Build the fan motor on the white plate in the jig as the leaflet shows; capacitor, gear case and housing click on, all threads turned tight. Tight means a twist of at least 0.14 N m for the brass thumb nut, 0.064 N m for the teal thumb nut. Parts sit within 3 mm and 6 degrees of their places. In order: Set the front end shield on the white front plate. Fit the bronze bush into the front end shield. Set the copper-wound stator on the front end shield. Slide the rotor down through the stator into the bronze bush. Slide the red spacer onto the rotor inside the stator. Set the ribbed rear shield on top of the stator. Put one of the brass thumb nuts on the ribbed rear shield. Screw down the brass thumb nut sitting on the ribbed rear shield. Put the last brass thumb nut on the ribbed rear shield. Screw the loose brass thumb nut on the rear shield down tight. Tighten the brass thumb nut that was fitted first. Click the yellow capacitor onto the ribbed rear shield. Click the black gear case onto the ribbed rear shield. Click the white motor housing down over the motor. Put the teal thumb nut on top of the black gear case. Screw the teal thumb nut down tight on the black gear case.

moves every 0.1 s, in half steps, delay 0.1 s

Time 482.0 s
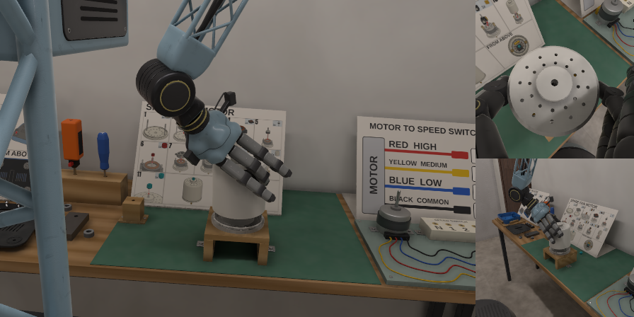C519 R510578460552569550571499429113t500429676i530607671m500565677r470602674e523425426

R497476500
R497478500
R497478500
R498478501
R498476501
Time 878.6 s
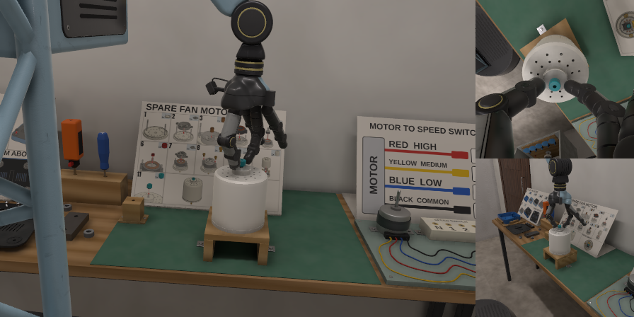C519 R510572462499600500554501584027t500474676i530620661m500524678r470624657e432418456

R504496499502424499500i500503497
R502498499500416500500i500503497e524480492
R500500500500416500500i500503497
R500500500498416501500i500503497
R500500497498414501500i500506495
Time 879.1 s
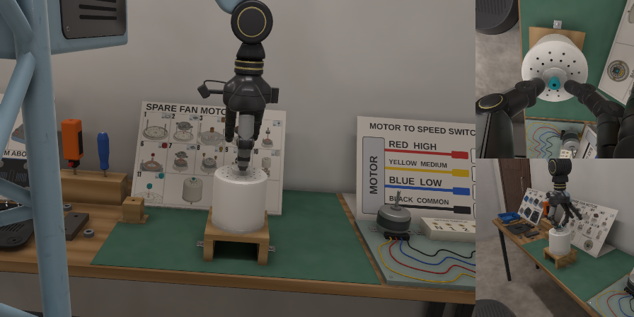C519 R511571462500600500483500599027t500474676i530618663m500524678r470625657e439412454

R497500500500412500500
R500500500500412500500i500508493
R500500500500414500500i500503497
R502500499500414500500e536476488
R500498500500412503500
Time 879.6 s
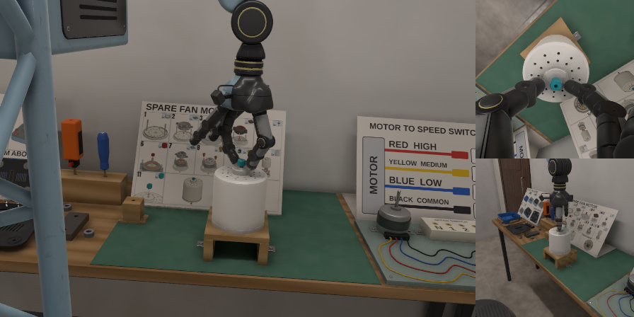C519 R511572462501600500417501556027t500474676i530624657m500524678r470625657e446407452

R499498498500410503500
R499500498500408500500
R500500500500408500500
R500500500500408500500e545478480
R500500500500404503500
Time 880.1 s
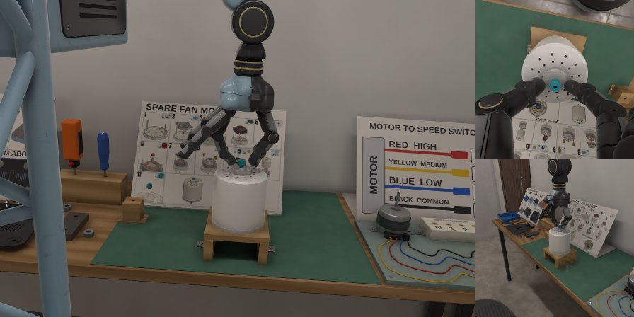C519 R510571462501600500403501474027t500474676i530625657m500524678r470625657e456401447

R500498500500402503500
R499500498500400500500e554480476
R500500500500396500500
R502500499501394502500
R500500500500392503500
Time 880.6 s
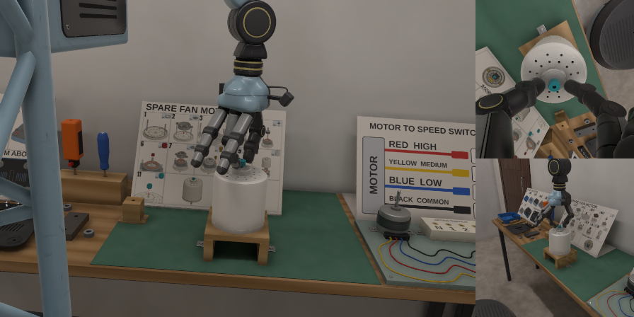C519 R511571461501600500464500407027t500474676i530625657m500524678r470625657e470396441

R500498500500392503500
R498498501501392502500
R500500500501392502500e552490473
R502500499500408500500
R500500500500450500500
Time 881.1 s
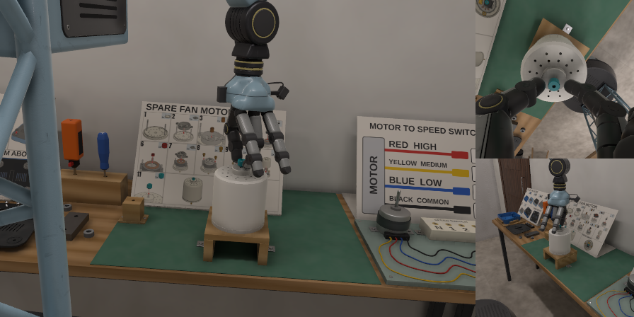C519 R511571461501600500557500418027t500474676i530625657m500524678r470625657e482393435

hold
hold
hold
hold
Rt500504500m500496500
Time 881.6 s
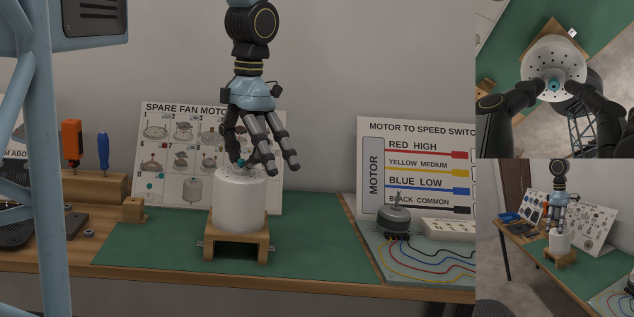C519 R511571462501600500562500421027t500474676i530625657m500524678r470625657e482393435

hold
Rt500504500m500496500
Rt500504500m500496500
Rt500504500m500496500
Rt500499500m500496500
Rt500499500m500495500
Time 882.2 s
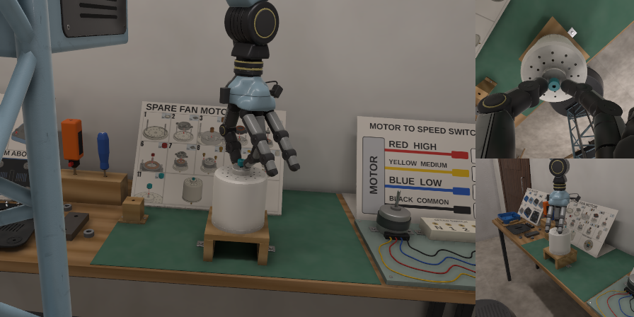C519 R511571462500600500562500421016t500479676i530625657m500518678r470625657e482393435

Rt500502499m500498499r500500501
Rt500504499i500495505m500497498r500495504
Rt500505499i500493506m500496498r500493506
Ri500493506m500496499r500492506
Ri500495504r500494505
Ri500495504r500494505
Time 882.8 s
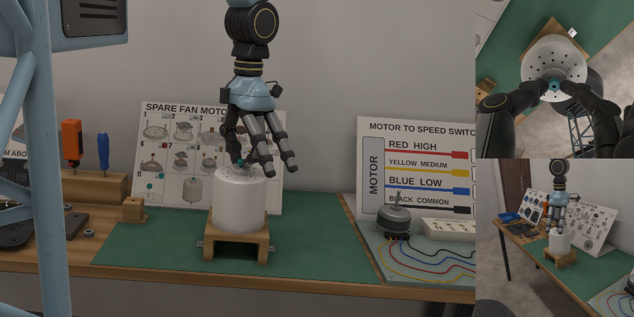C519 R511571462500600500562500421015t500479676i530618663m500517678r470617663e482393435

Rr500495504
hold
hold
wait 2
R500500500500504500500r500498501
R500500500500516500500
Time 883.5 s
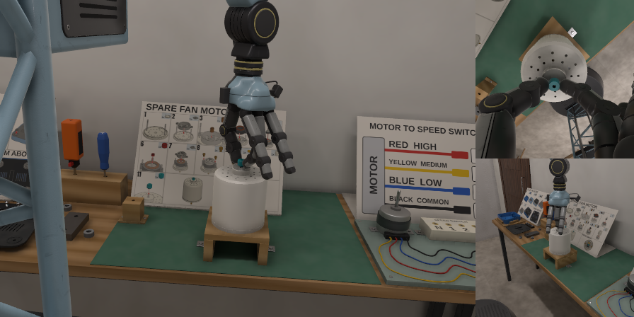C519 R511571462500600500561500421014t500479676i530614666m500517678r470612667e482393435

R502500499500526500500
R502500499500532500500
R502500499500532500500
R500500500500532500500
R500500500500530500500
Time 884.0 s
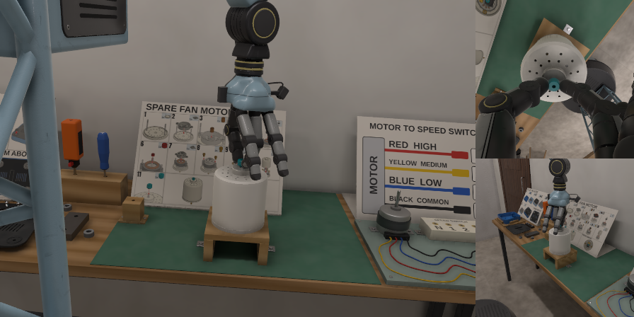C519 R511571462500600500540500408014t500479676i530614666m500517678r470610668e480394436

R500500500500530500500
R500500500500532500500
R500500500500532500500
R500500500499532498500
R502500499499530498500
